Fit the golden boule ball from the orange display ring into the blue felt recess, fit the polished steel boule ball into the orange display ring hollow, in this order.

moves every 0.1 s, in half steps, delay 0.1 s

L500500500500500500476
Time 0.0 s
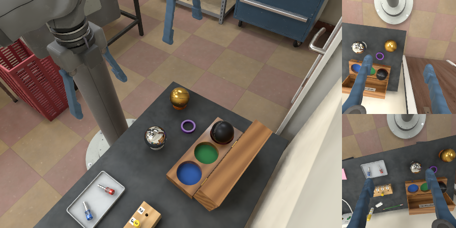C555 R451611342500600500564500577124e381557298 L503609400500600500563500577124e546563468

R494494494 L499514496500498500500
R484486485 L497536491500496500500
R470474470 L496564482500494500500
R457464458 L494586477500492500500
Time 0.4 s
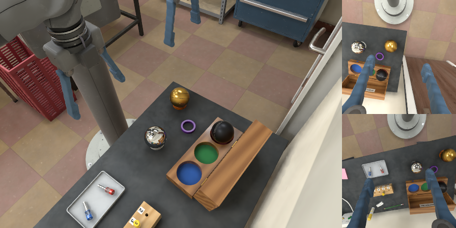C555 R450610340500600500564500577124e380557298 L502612399500600500562500578101e546564468

R451458452 L492604473500492500500
R446458450 L491616469500490500500
R454462455 L491622469498490501500
R461468463 L491626469
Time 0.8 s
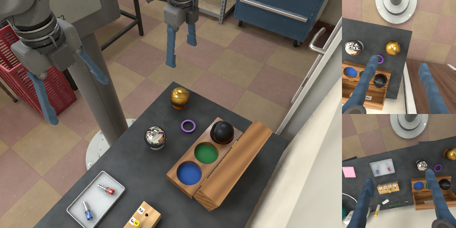C555 R442603333501600500564499577124e369554297 L501630394500600501558499581100e547573464

R474478475 L492620471
L493612475e494568477
L493594481e494560483
L495576487
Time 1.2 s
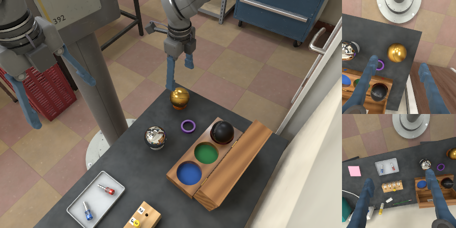C555 R437600329500600500564499577124e361552298 L499649390499600500556500583100e547584459

L497550492
L499528496
hold
hold
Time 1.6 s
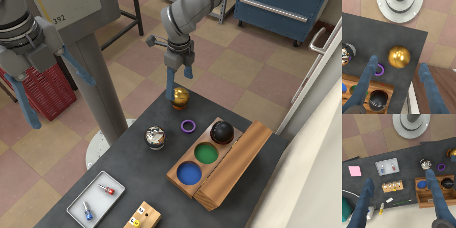C555 R437600329500600500564500577124e361552298 L499658388500600500556500583100e546591458

hold
L500502500
L500522500
L497544499
L497566499502500499500
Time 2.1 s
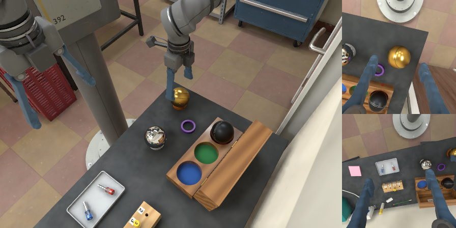C555 R437599329500600500564500577124e362552298 L499659388500600500556501583100e546591458

L497572499
L500566500
L500550500499500498500
L500530500
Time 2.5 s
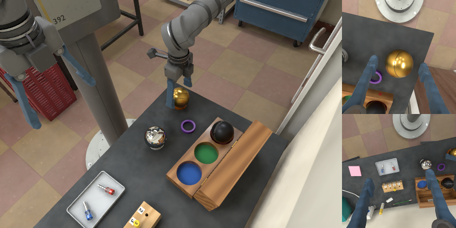C555 R437599329500600500564500577124e362552298 L499670388500600501556499583100e545597457

hold
hold
L500500500500500500460
L500500500500500500460
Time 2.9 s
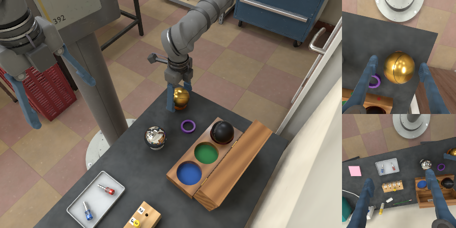C555 R437599329500600500564500577124e362552298 L499674388500600500556499583100e544599457

L500500500500500500460
hold
L500500500500500500460
L500500500500500500460
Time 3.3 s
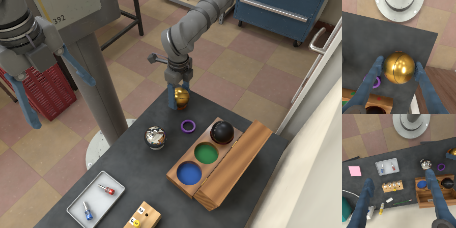C555 R437599329500600500564500577124e362552298 L499674388501600500556499583070e544599457

L500500500500500500490
L500500500500500500490
L500500500500500500490
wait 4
L500482500
L501462497
L502438482
L503424463
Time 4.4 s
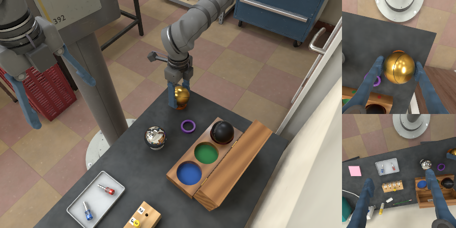C555 R437600329500600500564500577124e362552298 L499671388500600500556499583070e544598457

L506424430e497468439
L509434401e489472417
L510450380
L512464368498500501500
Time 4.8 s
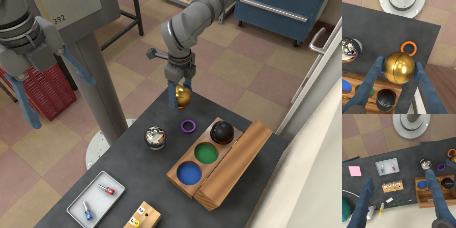C555 R437599329500600500564500577124e362552298 L500660376500600501556499583070e544592449

L511474366
L512482364
L512492364
L512498364
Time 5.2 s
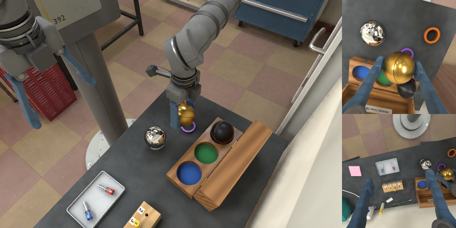C555 R437599329500600500564500577124e362552298 L501656353499600501556499583070e539589431

L512504364
L514510367e430506400
L512518381
L510524399
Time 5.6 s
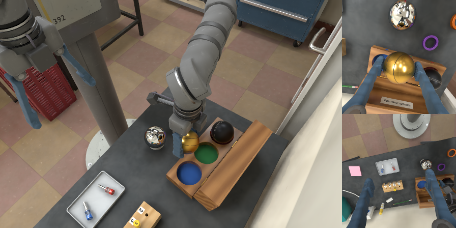C555 R437600329500600500564500577124e362552298 L503657331499600501556500583070e528588412

L507528425
L505528449
L505520473
hold
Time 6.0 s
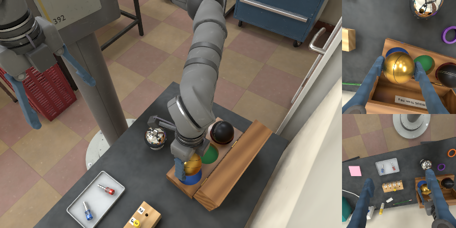C555 R437600329500600500564500577124e362552298 L504662319499600501556500583070e517590401

L501502497
hold
hold
hold
L500508500
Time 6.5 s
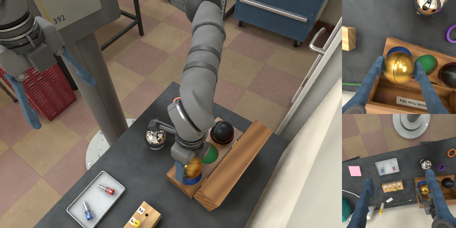C555 R437600329500600500564500577124e362552298 L504664318500600500556500583070e516591400

L502522499
L500536500
L501542502
L501534502
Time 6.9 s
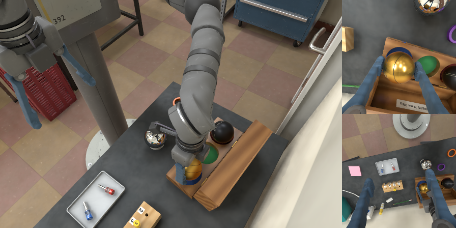C555 R437600329500600500564500577124e362552298 L504667318500600500556500583070e515593400

L500522500
L500510500
hold
hold
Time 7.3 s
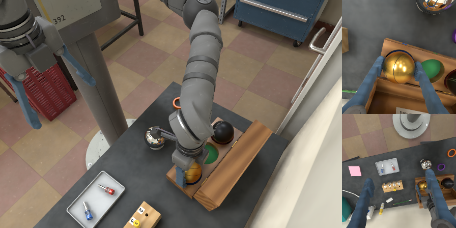C555 R437600329500600500564500577124e362552298 L504672318500600500556500583070e514596400

L502504499500500500518
hold
hold
hold
hold
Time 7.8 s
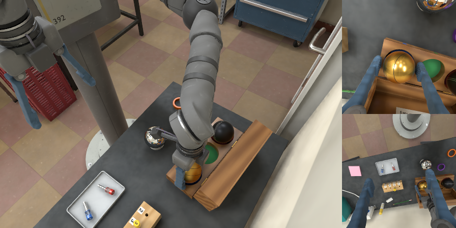C555 R437600329500600500564500577124e362552298 L504673318500600500556500583088e514596400

L498500501
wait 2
L499476503
L496452506
L480432522
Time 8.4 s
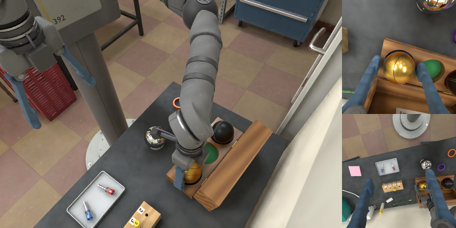C555 R437600329500600500564500577124e362552298 L504672318500600500556500583088e514596400

L462428541500500500511
L442434564e548476544
L429446581
L420460591
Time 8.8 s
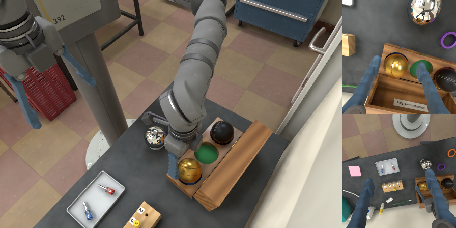C555 R437600329500600500564500577124e361552298 L499661323500600499557500582089e520590404

L416474592
L419488589
L427500580e518516527
L444514563
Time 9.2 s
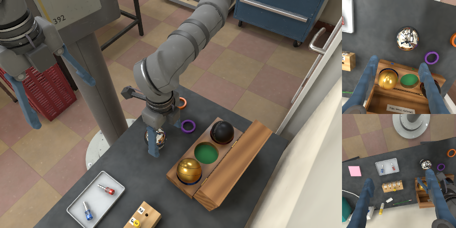C555 R437599329500600500564500577124e361552298 L486655338501600499556501583099e527589412

L459522545
L477520525
hold
hold
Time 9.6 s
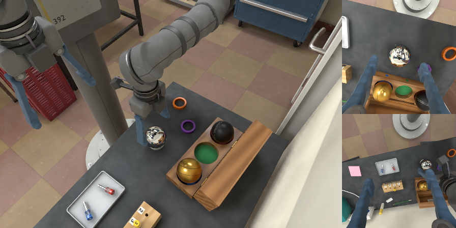C555 R437600329500600500564500577124e361552298 L478658347500600499556500583099e528592414

hold
hold
L499524498
L499546498
L499568498
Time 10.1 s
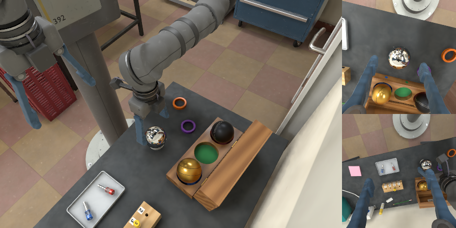C555 R437599329500600500564500577124e362552298 L478659348500600500556500583099e528593414

L499576498
L500568500e491546505
L498552501
L500530500
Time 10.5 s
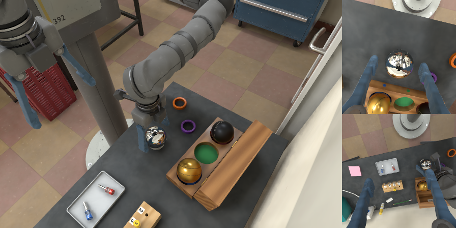C555 R437599329500600500564500577124e362552298 L478671347500600500556500583099e527600415

hold
hold
L500502500500500500460
L500500500500500500460
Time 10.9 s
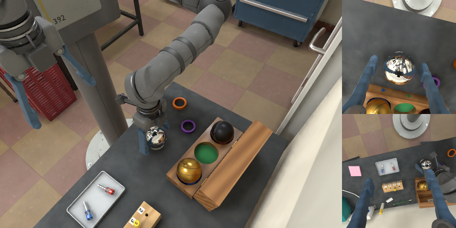C555 R437599329500600500564500577124e362552298 L478674347500600500556500583099e526602415

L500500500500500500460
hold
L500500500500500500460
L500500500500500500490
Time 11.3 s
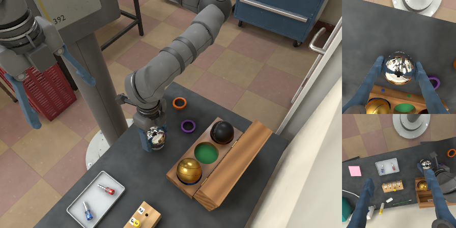C555 R437599329500600500564500577124e362552298 L478674347500600500556500583069e526602415

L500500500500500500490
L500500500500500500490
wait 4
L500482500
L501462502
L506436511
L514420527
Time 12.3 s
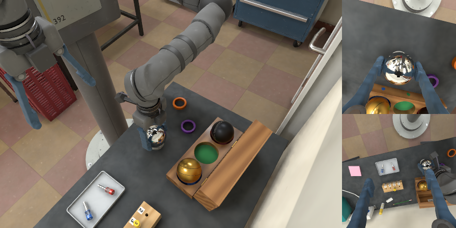C555 R437600329500600500564500577124e362552298 L478672348500600500556500583071e527601415

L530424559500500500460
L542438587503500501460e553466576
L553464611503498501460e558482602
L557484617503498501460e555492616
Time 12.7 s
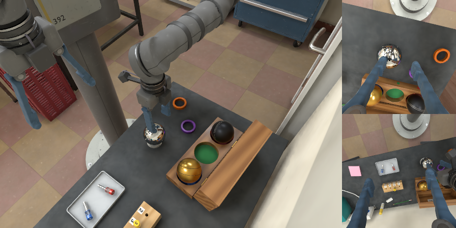C555 R437599329500600500564500577124e361552298 L483660358500600499556501583059e533594422

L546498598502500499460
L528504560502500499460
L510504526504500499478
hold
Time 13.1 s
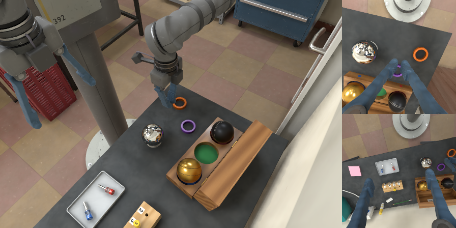C555 R437599329500600500564500577124e361552298 L490659372500600499556501583002e541593438

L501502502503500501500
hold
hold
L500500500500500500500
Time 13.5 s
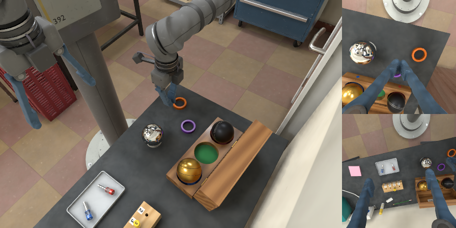C555 R437600329500600500564500577124e362552298 L490659372500600500556500583000e541593439

L495498491500500500540
L482492475500500500540
L469486450500500500540
L454480427499500498540
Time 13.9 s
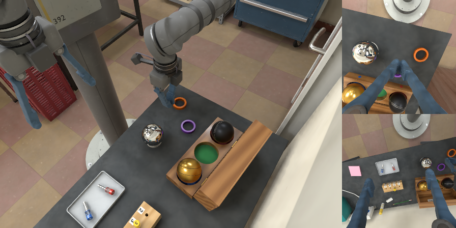C555 R437599329500600500564500577124e362552298 L489658370499600500556500583000e541592437

L446482415499500498540
L445488412500500500540
L450498420498500501540e454506421
L460512438498500501540e462516442
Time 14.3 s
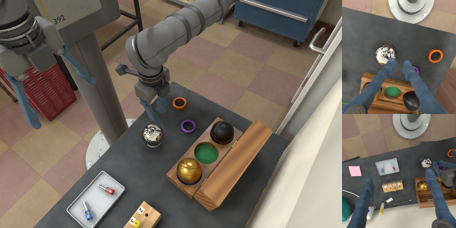C555 R437599329500600500564500577124e362552298 L480656356500600501556499583031e534590422

L473520461498500501540
L486516479498500501540
L495508491498500501520
hold
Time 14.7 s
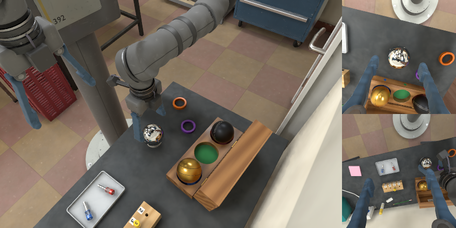C555 R437599329500600500564500577124e362552298 L476658350500600500556500583100e529593414

hold
hold
L501524502
L502548499
L503570501
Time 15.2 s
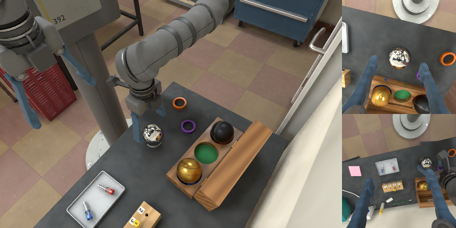C555 R437599329500600500564500577124e362552298 L475659350500600500556500583100e528593415

L502576499499500498500
L500568500
L500552500e491536503
L500530500
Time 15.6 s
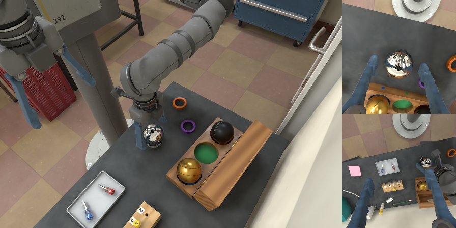C555 R437600329500600500564500577124e362552298 L476671350500600500556500583100e527600415

L500516500
hold
L500502500500500500460
L500500500500500500460
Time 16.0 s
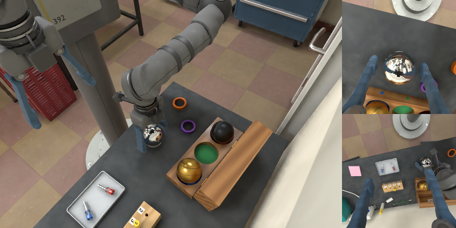C555 R437599329500600500564500577124e362552298 L476675350500600500556500583100e527603416

L500500500500500500460
hold
hold
L500500500500500500460
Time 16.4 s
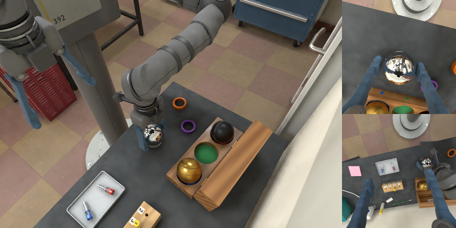C555 R437599329500600500564500577124e362552298 L476675350500600500556500583070e527603416

L500500500500500500490
L500500500500500500490
L500500500500500500490
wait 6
L500482500
L501462502
L506436511
L516420526
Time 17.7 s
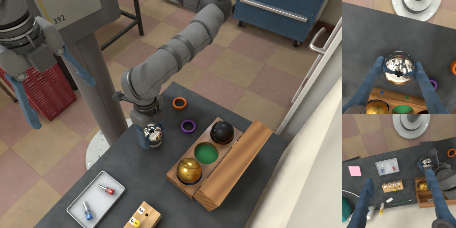C555 R437600329500600500564500577124e362552298 L476673350500600500556500583069e527602415

L532420554
L546432581e553462576
L559456604
L564478613
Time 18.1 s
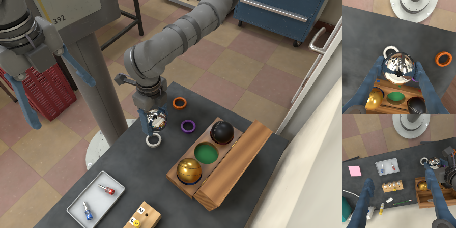C555 R437600329500600500564500577124e361552298 L480661357500600499556500583069e533594422

L566498617
L564512613
L556524601
L548532585e517514600
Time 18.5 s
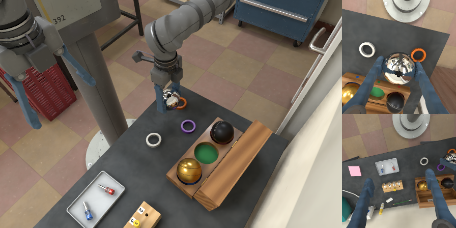C555 R437600329500600500564500577124e361552298 L492659376500600499556501583069e542592442

L533536561
L523534539
L509524520
L505510509
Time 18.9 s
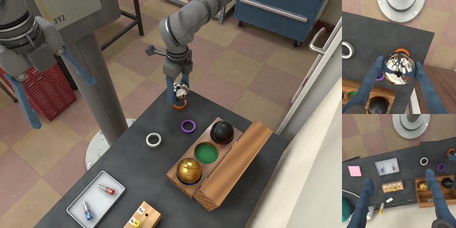C555 R437600329500600500564500577124e361552298 L498666387500600500556500583069e545595456

hold
hold
hold
L497506499
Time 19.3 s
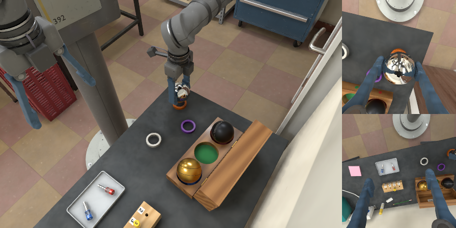C555 R437600329500600500564500577124e362552298 L499668388500600500556500583069e545596458

L497518499
L497530499
L500532500
L500528500
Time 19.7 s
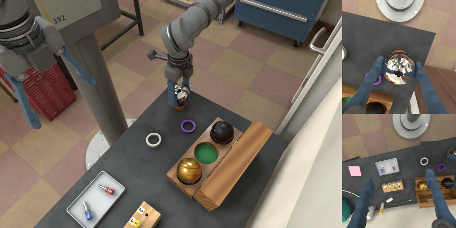C555 R437600329500600500564500577124e362552298 L499671388500600500556500583069e545597457

L500518500
hold
L500500500
hold
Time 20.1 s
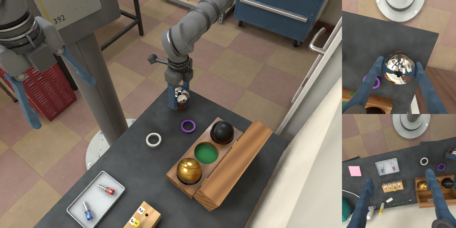C555 R437599329500600500564500577124e362552298 L499675388500600500556500583069e544599458

hold
L500502500500500500530
hold
hold
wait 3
